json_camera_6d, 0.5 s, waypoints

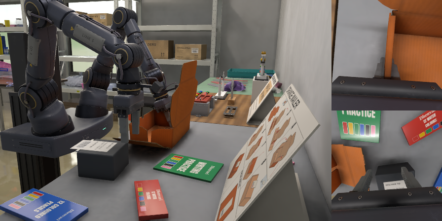R -103 69 822, 0 97 24, -28 23 -93, 70. L 30 59 1263, 38 92 9, -33 22 -92, 9. Base. Camera 1195, 1 -97 -24
{"right": {"position": [-0.103, 0.069, 0.822], "rotation": [0.960, 0.070, -0.270, -0.278, 0.226, -0.934], "gripper": 0.070}, "left": {"position": [0.030, 0.059, 1.263], "rotation": [0.866, -0.315, -0.388, -0.330, 0.223, -0.917], "gripper": 0.009}, "base": [0.000, 0.000, 0.000]}

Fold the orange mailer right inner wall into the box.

{"right": {"position": [-0.101, 0.150, 0.844], "rotation": [0.957, 0.072, -0.280, -0.289, 0.225, -0.930], "gripper": 0.070}, "left": {"position": [0.032, 0.062, 1.264], "rotation": [0.860, -0.334, -0.385, -0.321, 0.232, -0.918], "gripper": 0.000}, "base": [-0.001, 0.000, 0.000]}
